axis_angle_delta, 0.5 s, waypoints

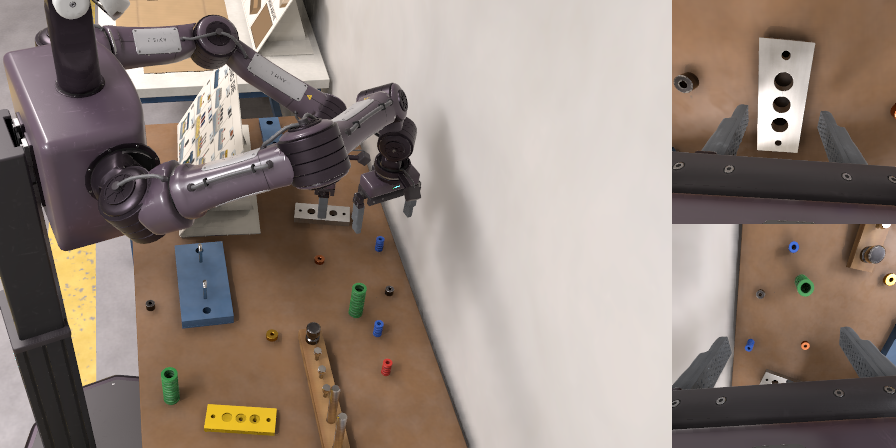R 569 -216 263, 0 0 -100, -100 0 0, 110. L 593 66 52, 0 0 -100, -49 -87 0, 70. Base. Camera -149 -1166 1401, 38 60 -70, 88 -46 8

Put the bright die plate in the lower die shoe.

right position: 0.0 0.0 0.0; rotation: -0.87 -0.49 0.00 0.1
left position: 0.2 0.2 -3.7; rotation: -0.24 -0.69 0.68 0.1
base: 0.0 0.0 0.0
